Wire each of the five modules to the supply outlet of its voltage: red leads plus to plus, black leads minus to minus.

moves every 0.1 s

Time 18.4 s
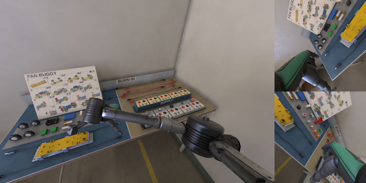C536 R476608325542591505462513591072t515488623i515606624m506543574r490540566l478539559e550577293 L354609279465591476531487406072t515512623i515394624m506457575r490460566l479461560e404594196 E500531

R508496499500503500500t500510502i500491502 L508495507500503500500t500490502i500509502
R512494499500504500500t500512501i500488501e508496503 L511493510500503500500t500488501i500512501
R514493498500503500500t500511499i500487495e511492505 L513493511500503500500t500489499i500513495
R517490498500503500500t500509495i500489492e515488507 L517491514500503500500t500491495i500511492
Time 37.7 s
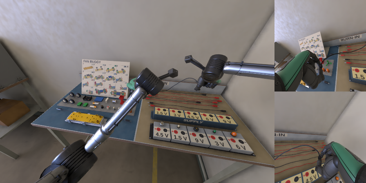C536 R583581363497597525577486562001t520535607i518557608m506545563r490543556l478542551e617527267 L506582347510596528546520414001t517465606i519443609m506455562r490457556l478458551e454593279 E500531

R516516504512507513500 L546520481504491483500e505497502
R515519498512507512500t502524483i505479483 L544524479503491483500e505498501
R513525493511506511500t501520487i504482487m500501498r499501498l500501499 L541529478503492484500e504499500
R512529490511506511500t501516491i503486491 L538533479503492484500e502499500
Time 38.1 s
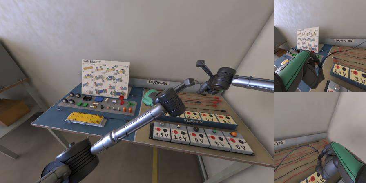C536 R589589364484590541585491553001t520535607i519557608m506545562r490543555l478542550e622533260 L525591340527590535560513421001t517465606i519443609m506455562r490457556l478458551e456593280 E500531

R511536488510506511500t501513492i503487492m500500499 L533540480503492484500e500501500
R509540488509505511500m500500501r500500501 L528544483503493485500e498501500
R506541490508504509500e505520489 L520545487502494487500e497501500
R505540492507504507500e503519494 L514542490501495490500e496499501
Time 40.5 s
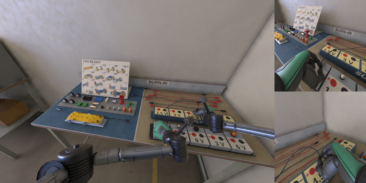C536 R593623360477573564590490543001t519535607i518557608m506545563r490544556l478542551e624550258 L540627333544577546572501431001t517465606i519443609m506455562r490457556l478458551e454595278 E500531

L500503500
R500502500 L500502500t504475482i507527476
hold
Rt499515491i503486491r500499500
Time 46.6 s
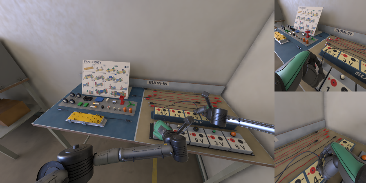C536 R593621361472577558590499544000t518537605i520550606m507544570r490541562l479540556e625550257 L540626333544577546572500431000t520462606i520450606m507456565r490459558l479460552e455595279 E500531

R502515501t501510496i502492496m500500499r500500499 L501511502m500499498r500499498l500499499
R501515501 Lm500499498r500499499l500499499
Rt501511495i502491495m500500499 Lm500499499
Rt501512495i502490495m500500499r500500499l500500499 L501511502r500499499
Rm500500499 Lr500499499l500499500
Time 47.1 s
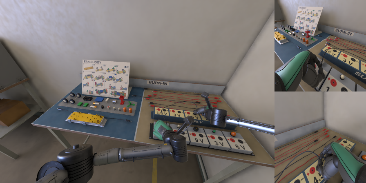C536 R593622361472577557590500544000t518538605i520550606m507544568r490541561l478540555e625550258 L540626333544577546572500431000t520462606i520450606m507455563r490458556l478458551e455595279 E500531

R500510501
R500506501t500507497i501496497m500500501r500500501l501500501 L501506502t500483490i503512491m500500502r500500501l500501501
R500503501t499497500i499508500m500500502r500500502l500500502 L501502502t498499497i499496499m500500505r500501506l501502505
R500501501t499490501i498516501m499501504r500500504l500500503 L501501502t498510500i498484502m500502508l501502507
R501500500t499488502i497517502m500500505 L501499501t498512501i498483502m499501508
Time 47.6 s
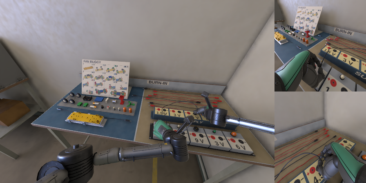C536 R592622360472578557590500544000t518537605i519554605m507544570r490541562l478540556e624550256 L540626333544578545572500431000t519462605i519447605m507456566r490459560l479460554e455595278 E500531

R501497499t500491503l500500502 L499497499t499512502i498486502r500502504l500501504
R501496497t500497500i499503500r500500502 L498497497t499505501i499495501m500500503l500500502
R501497495 L496498496t500501500i499500500m500500502r500500502l500500501
R502498495t500500499i500499500r500499501l501499501 L496499496t500499500i500501500r500499501
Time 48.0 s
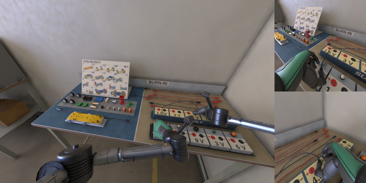C536 R593621359472578557590500544014t517526606i517568607m507544574r490541566l478540559e625549255 L539625332544578545572500431015t517474607i517431608m506457574r490460565l479461559e454595278 E500531

Lr500499501
R501500499
hold
hold
R501495497t500501500i500499500 L497495497t500499499i500502499e496497503
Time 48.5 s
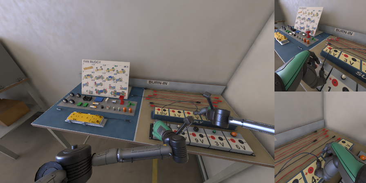C536 R593621358472578557590500544014t517526606i517568607m507544574r490540566l479539559e625549254 L539625331543578545572500431014t517474607i517432608m506457574r490460566l479461559e453595277 E500531

R503490494t500505499i501495499m500500498r500500498l500500499 L494490495t500495498i501506498m500500498r500500499l500500499e494497504
R504485492500499499500t500502500i500498500m499500500r500500499l500500501 L492485494499501501500t500499499i500502499m500499500r499500500l501500500e493497505
R504483491499497497500t500506498i501495498m500500498r500501498l500500499 L490483494498501503500t500495498i501505498m500500498r500500498l500500499e493497505
R504479493497494495500t500498501i500502501m500500501r500500501l500500501 L486478496497502506500t500502501i500498501m500500501r500500501l500500501e492493507
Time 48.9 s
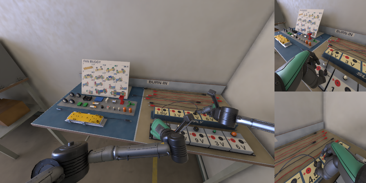C536 R595616355473578556589499545009t517530605i518564607m506544573r490540565l479539559e627548249 L536620329543579544571500430009t517470605i518436606m506456573r490460565l479461559e450594279 E500531

R505477498495491493500 L483476499496503509500e492489509
R504480506494488491500 L480477506494505512500
R502484514493487490500t500499500 L479481513493505513500
R501488521493487490500 L478483520493505514500
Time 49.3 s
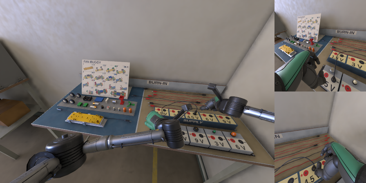C536 R596607358475587544579492560012t517528606i518566608m506544574r490540566l479539560e628546248 L527611331531589534566506425012t517472606i518434607m506457574r490460566l478461560e447589284 E500531

R500489524493486490500 L477485523493505514500
R499490526493486489500 L477486523492505514500
R499490526493486489500e492492523 L477486523492505513500
R499490525494487489500e490491525 L477486523493505514500
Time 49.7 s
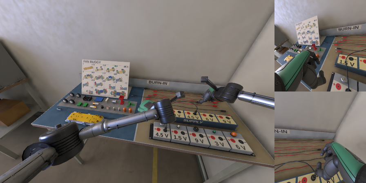C536 R596603367482593531565488575012t517528606i518566608m506544574r490540566l479539560e625544256 L516605340515596522559509419012t517472606i518434607m506457574r490460566l478461560e444582288 E500531

R499490523494487489500 L479486522493505514500
R498491520494487489500 L482487519493505513500
R499493517494487490500 L485490515494505512500
R500495513494488491500 L489492511495504511500
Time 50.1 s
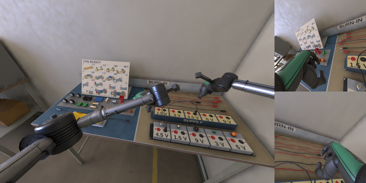C536 R596601375491598520548487587012t517528606i518566608m506544574r490540566l479539560e621541264 L509601347499599512551511414012t517472606i518434607m506457574r490460566l478461560e443575292 E500531

R500496509495491493500 L493494508496504510500e503486507
R500498504498495495500 L497497504497502506500
R500499501500498498500
hold
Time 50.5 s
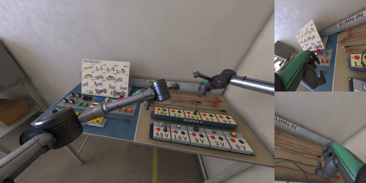C536 R596600376496599516541487590012t517528606i518566608m506544574r490540566l479539560e619540267 L507599348492599508548511413012t517472606i518434607m506457574r490460566l478461560e444571294 E500531

hold
hold
B504501495
B510503485
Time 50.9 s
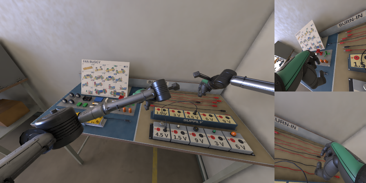C536 R596599377496598517541486590012t517528606i518566608m506544574r490540566l479539560e619540268 L507599348492599509548511413012t517472606i518434607m506457574r490460566l478461560e443571294 E500531

B519506473
B526508464
B532509457
L499501502 B535510451
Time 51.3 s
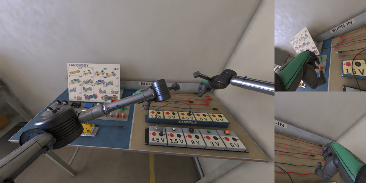C536 R596599376496599517541487590012t517528606i518566608m506544574r490540566l479539560e619540267 L507599348492599509548511413012t517472606i518434607m506457574r490460566l478461560e443571291 E500531

B538511447
B539511446
B538510447
B534509451
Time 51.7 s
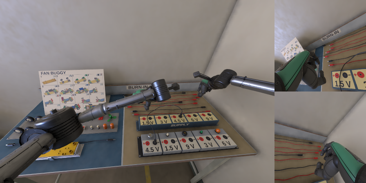C536 R596600376496599517541487590012t517528606i518566608m506544574r490540566l479539560e619540267 L507599348492599508548511413012t517472606i518434607m506457574r490460566l478461560e443571291 E500531

B530508458
B524507467
B517505476
B508503487
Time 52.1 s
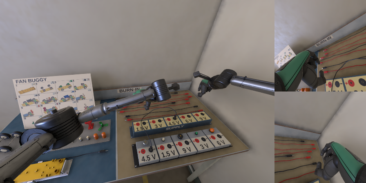C536 R596600376495599516541487590012t517528606i518566608m506544574r490540566l479539560e619540266 L507600348492599508548511413012t517472606i518434607m506457574r490460566l478461560e444571293 E500531

hold
hold
hold
hold
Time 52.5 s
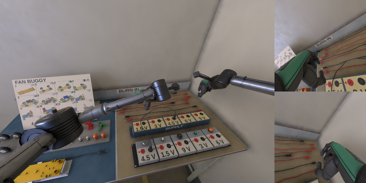C536 R596599377495598517541486590012t517528606i518566608m506544574r490540566l479539560e619540267 L507599348492599509548511413012t517472606i518434607m506457574r490460566l478461560e444571295 E500531

hold
R500503503498496497500 L496502503498502504500
R500505505496492494500 L492504504496503508500
R500509509494488491500 L486508508494504511500
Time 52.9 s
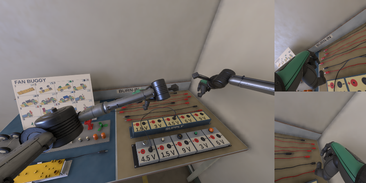C536 R596601378500599513534488593012t517528606i518566608m506544574r490540566l479539560e618540268 L505600349485599505545511411012t517472606i518434607m506457574r490460566l478461560e444570295 E500531

R500512513493486489500 L480511512493505513500
R501514517493485488500 L474513516492506515500
R501514519493485488500 L471512518492506515500
R501514520493485488500 L469513519492506515500
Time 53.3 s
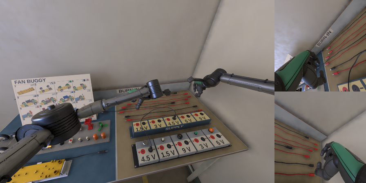C536 R597606383513599505515493599012t517528606i518566608m506544574r490540566l479539560e612541276 L495605354468595497536509407012t517472606i518434607m506457574r490460566l478461560e443568295 E500531

R501515520493485488500 L468514519492506515500
R501522520493485488500 L469518518492506515500
R501529519493485488500 L472524517493506514500
R500537516493486488500 L476530514493505514500e505502500
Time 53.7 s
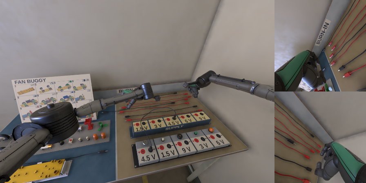C536 R598616392530595499491504599012t517528606i518566608m506544574r490540566l479539560e601545287 L481614362447584489526504403012t517472606i518434607m506457574r490460566l478461560e442567296 E500531

R501540512493487489500 L481534511494505513500e509504499
R501538508495489491500 L487531508495505511500
R501531505497491493500 L493527504496504508500
R500525502498495496500 L497522501
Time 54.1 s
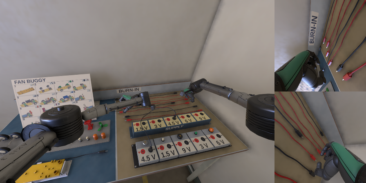C536 R598631395542591498477513597012t517528606i518566608m506544574r490540566l479539560e588556293 L475626364435574486520500402012t517472606i518434607m506457574r490460566l478461560e446569295 E500531

R500519500 L499518500
R500511500 L499511500500500500500
R500504500501500499500 L500504500
hold
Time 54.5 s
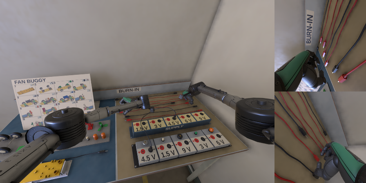C536 R598635395542591497477513596012t517528606i518566608m506544574r490540566l479539560e583560294 L475630365434574486520499402012t517472606i518434607m506457574r490460566l478461560e448571294 E500531

hold
R501499500
hold
hold
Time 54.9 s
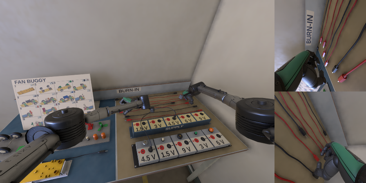C536 R599635396543590498477513597012t517528606i518566608m506544574r490540566l479539560e584560294 L475630364435574486520500402012t517472606i518434607m506457574r490460566l478461560e448571294 E500531

Lt497498505i503506502
Lt497480505i503509503
Lt499475500i502506503
Lt504468490i501501504
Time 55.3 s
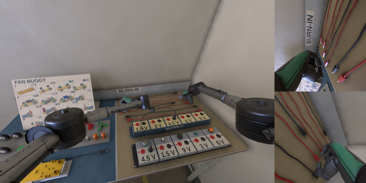C536 R598635396543590498477513596012t517528606i518566608m506544574r490540566l479539560e584560294 L475630365435574486520500402000t515452610i521441611m506457574r490460566l478461560e448571294 E500531

Lt508468482i500497504
Lt509470479i500497504
L500500500t509473479i499500503
Li500502503
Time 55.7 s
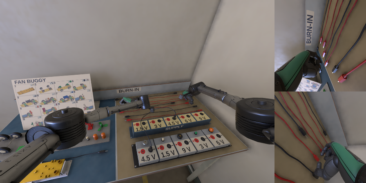C536 R598635395543590498477513596012t517528606i518566608m506544574r490540566l479539560e584560294 L475630365435574486520500402000t520432601i521431618m506454574r490460566l478461560e448571294 E500531

Li500501503
Li500500503
Li499499503
Li499498503
L500500500t503488488i500497503
L499504505i500498502
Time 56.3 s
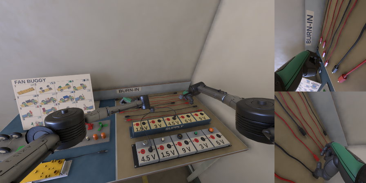C536 R598635395543590498477513597012t517528606i518566608m506544574r490540566l479539560e584560294 L475630365435574486520500402000t522427599i521422625m506453574r490460566l479461560e448571294 E500531

L499509509
L499513508
L500514503
L500511499
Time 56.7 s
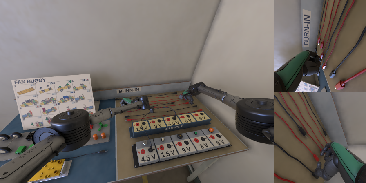C536 R598635395543590498477513596012t517528606i518566608m506544574r490540566l479539560e583560294 L475635367434574486520499402000t524423596i521417626m506456574r490460566l479461560e452573293 E500531

L500506497
L501502495
L501501491
L502501488i500507500
